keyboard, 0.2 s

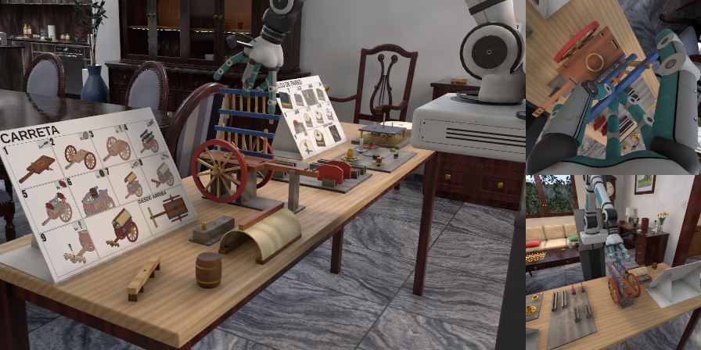R -31 179 1462, -35 91 21, 50 -1 86, 5, tips 0 -10 146, 89 -29 145, 6 9 146, -6 9 146, -94 -31 143. Base. Camera 1276, 1 27 96, 100 -3 0

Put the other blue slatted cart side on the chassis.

> a31 f1 s30 x2
